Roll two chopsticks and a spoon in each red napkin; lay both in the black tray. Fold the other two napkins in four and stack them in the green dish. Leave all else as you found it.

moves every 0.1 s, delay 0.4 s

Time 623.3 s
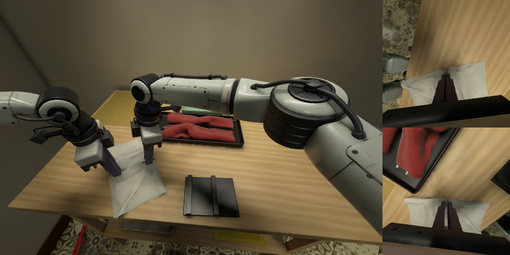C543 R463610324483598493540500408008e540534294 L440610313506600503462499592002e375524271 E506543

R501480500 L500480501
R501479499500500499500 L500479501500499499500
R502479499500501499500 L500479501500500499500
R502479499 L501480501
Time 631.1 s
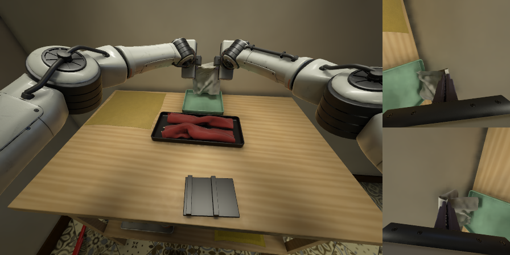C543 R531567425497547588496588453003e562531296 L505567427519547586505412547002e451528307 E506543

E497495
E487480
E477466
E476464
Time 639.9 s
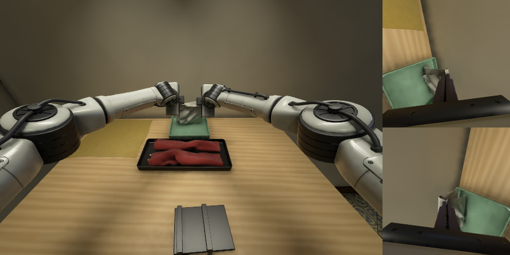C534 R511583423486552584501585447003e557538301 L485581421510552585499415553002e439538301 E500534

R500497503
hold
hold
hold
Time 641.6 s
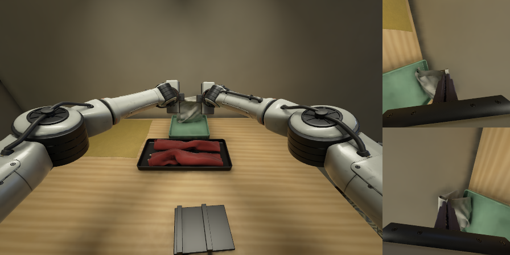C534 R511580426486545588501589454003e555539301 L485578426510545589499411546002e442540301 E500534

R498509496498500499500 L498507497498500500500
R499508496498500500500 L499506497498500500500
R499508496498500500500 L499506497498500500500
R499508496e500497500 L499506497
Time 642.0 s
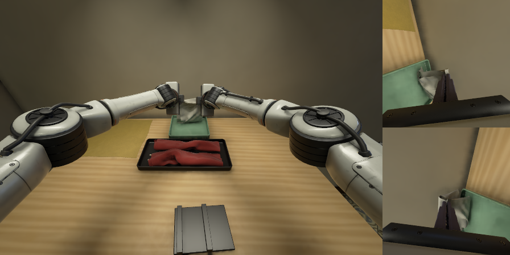C534 R511583425486547587500588452003e555540301 L485580425510548587499412548002e440540301 E500534

R499506497499500500500e499496500 L499504498499500500500
R499503498e499499501 L499502499
Re501501500 L499501499
hold
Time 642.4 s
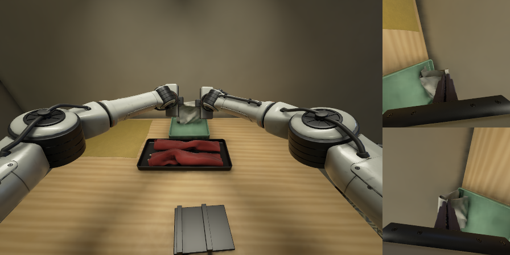C534 R510587423486550586501586450003e556540301 L484583423510550586499414551002e439541301 E500534

hold
hold
hold
hold
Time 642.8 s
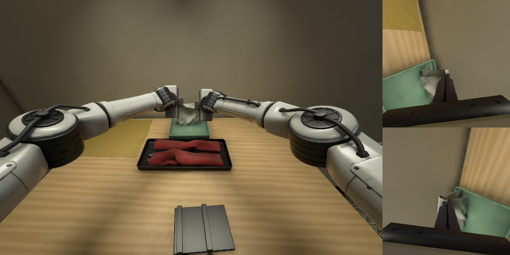C534 R510588423486550585501586449003e556540301 L484584423510551586499414551002e439541301 E500534

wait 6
R500502499 L500501500
R500503499499500500500 L499503499499500500500
R499506499 L498506498
R498508498498500500500 L497507498498500500500
R498509498 L497508498
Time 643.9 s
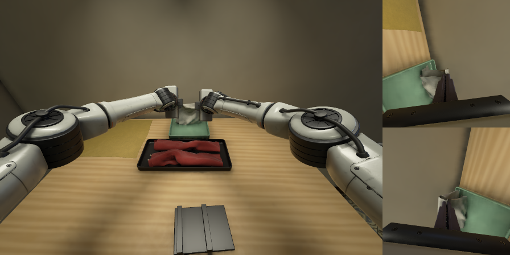C534 R510588422486550585501586449003e556540301 L484585423510551586499414551002e439541301 E500534

R498508498498501499500 L498508497498500500500
R499508497498501500500 L498508496498499500500
R499508496498500500500 L499507494497499500500
R500507494497500500500 L500507493497500500500
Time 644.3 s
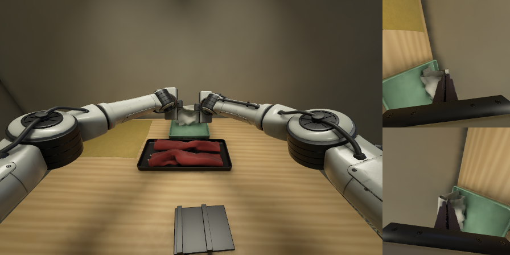C534 R509591422486552584501585447003e555541301 L483587422511553584499415553002e438542301 E500534

R500506493496500500500 L500506493497500500500e496496500
R500505493496500500500 L500505493497500500500e497495500
R501506492496500500500 L500505492496500500500
R500507492496500499500 L500506492496500500500
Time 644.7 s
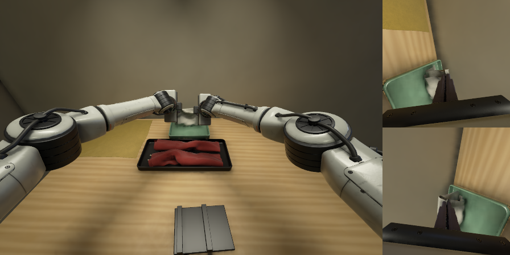C534 R508595420487556582501583444003e555542301 L483591419510556582499417556002e436542301 E500534

R500505494497500499500 L500505494497500500500
R500503495498500500500 L500503495498500500500
R501502497 L500502497
R501501499499500500500
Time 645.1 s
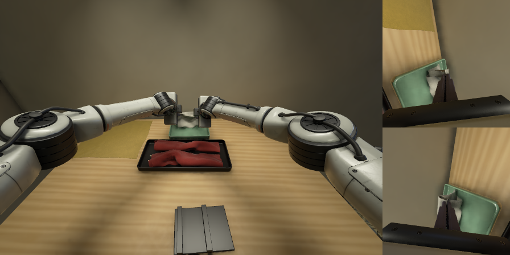C534 R509598417487560579501579439003e556542301 L483594416510560579499420561002e435542301 E500534

hold
hold
hold
R500499501501501500500 L499499500
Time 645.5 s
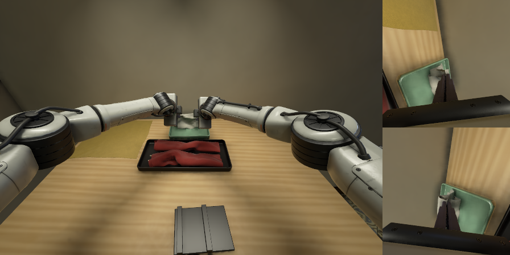C534 R509599415487562577501578438003e557542301 L483595415510561578499421562002e434541301 E500534

R499497502 L499497501501500500500
R499494504502500500500 L498494503502500500500
R499491506503500500500 L498492505503500500500
R498490507504500500500 L497491506504500500500
R498490507504500500500 L497491506504500500500
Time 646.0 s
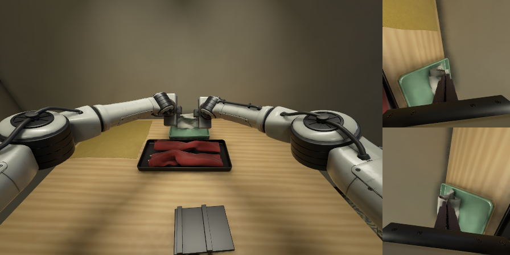C534 R508599415487562578501578438003e557542301 L483595415510561578499421562002e434541301 E500534

R498493508505500500500 L498494505504500500500
R499495509505500500500 L499496505505500501500
R500498510505500500500 L500498505505500500500
R500498511505500500500 L500498505505500500500
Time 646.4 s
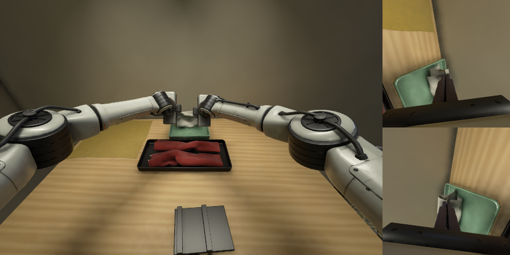C534 R508595418487558580501581442003e555542301 L482591417511558581499419558002e433541301 E500534

R500499510505500500500 L500498505504499500500
R500499509505501500500 L500498504504499500500
R500499507 L500498503503500500500
R500500504502500500500 L499499502502500500500
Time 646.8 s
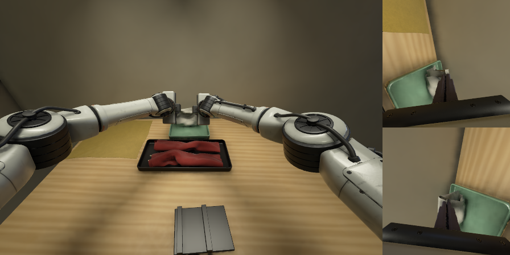C534 R507593422486552584501585448003e552544301 L482590419511552585499415552002e433542301 E500534

R501499502
R502500501 L500500500
hold
hold
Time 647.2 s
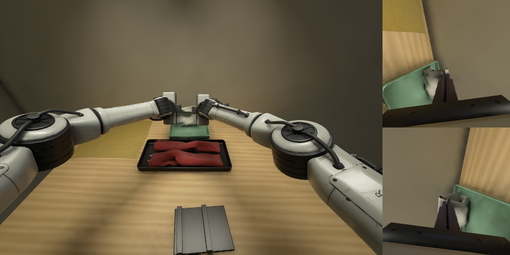C534 R507593425487548587501588452003e548547300 L482589421510548587499412548002e434543301 E500534

hold
hold
hold
hold
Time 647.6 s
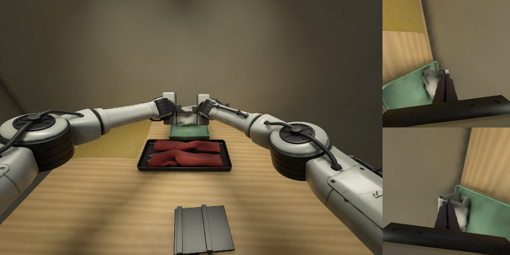C534 R507593426486547587501588453003e548547300 L482589421510547588499412548002e434543301 E500534

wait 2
R501502500 L499502500
R501504499499501500500 L500504500
R502508498 L500507500499500501500
R503510497498501500500 L500509499498500501500
R503510495497500500500 L501509497497500500500
R502508494496500499500 L501508495496500500500
R502506492495500499500 L500507492495500500500
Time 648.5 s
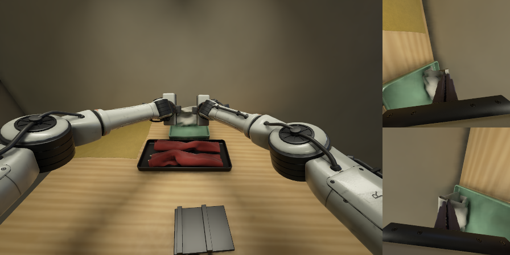C534 R507594425486547587501588452003e549548300 L482591421510548587499412548002e434544301 E500534

R501506491495501500500 L500506491495500500500
R501505491495501500500 L500505491495500500500
R501504490494500500500 L499505491495500500500
R501504490494500500500 L499505491494500500500e497494500
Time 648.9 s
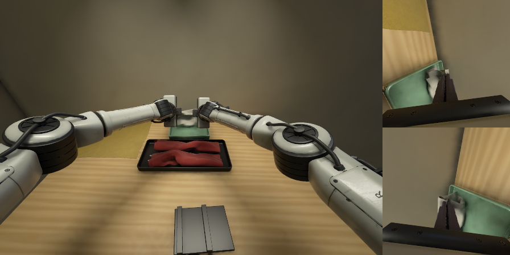C534 R508598422486552584501585447003e551547300 L482594419510553584499415553002e434544301 E500534

R501504490495500500500 L500505491494500500500e498494500
R501505490495500500500 L500505491495500500500
R501503491494500500500 L500505491495499500500
R500504490494500499500 L499504491494499500500
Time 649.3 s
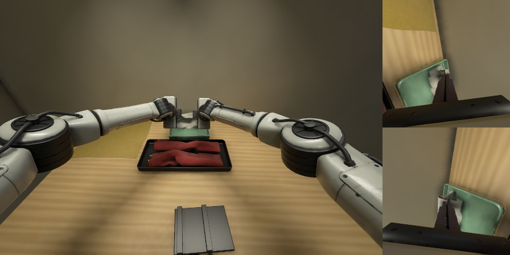C534 R508600418487559580501581441003e554545301 L482596415511559580499419559002e433542301 E500534

R501504491495501499500e501493500 L500504490494500500500
R501504491495501500500 L500504491495500500500
R500504490494500500500 L500504491495500500500
R501503490494500500500 L500503491495500500500
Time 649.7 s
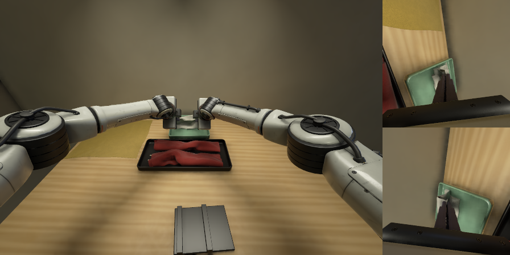C534 R508601414486564575501576435003e556544301 L482598412510564576499424565002e432541300 E500534

R501503491494500500500 L499504490494500500500
R500504491495500500500 L499504491494500500500
R500505490495500500500 L499504491495500500500
R501504491495500499500 L500504491495500500500
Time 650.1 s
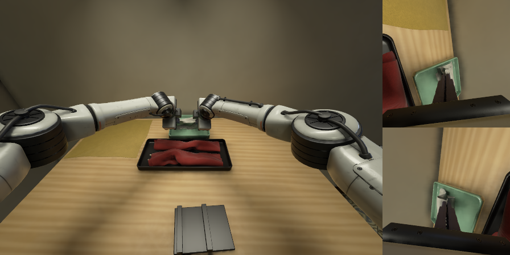C534 R508603410487570570501571429003e557541301 L482599408511570571499429571002e431540300 E500534

R501503491494500499500 L500504491495500500500
R500504491494500500500 L499504491494500500500
R500504491495500500500 L500504491494500500500
R501504490495501500500 L500504491495500501500
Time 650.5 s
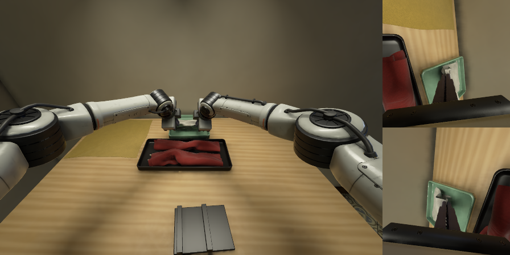C534 R508604406487576564502564424003e558541301 L482601403511576564499436577002e430540300 E500534

R501503490495501500500 L500504491495499501500
R501503491495500500500 L500503491495500500500
R501503492495500499500 L500503492495500500500
R500502494496500499500 L499503494496500500500
